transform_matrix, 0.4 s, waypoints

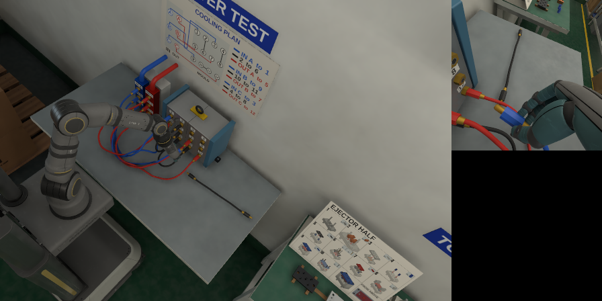R 471 -142 173, 37 24 -90, -27 -89 -35, 11, tips 13 28 104, 18 52 105, 3 49 105. Base. Camera -93 -570 1392, 50 19 -84, 61 -77 19
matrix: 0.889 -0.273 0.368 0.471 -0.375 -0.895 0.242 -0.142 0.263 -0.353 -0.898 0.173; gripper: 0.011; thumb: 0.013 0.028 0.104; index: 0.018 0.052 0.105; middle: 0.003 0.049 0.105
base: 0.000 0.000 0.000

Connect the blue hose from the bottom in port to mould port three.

matrix: 0.953 -0.034 0.300 0.528 -0.151 -0.914 0.377 -0.133 0.261 -0.404 -0.876 0.180; gripper: 0.000; thumb: 0.015 0.048 0.096; index: 0.017 0.039 0.100; middle: 0.003 0.043 0.102
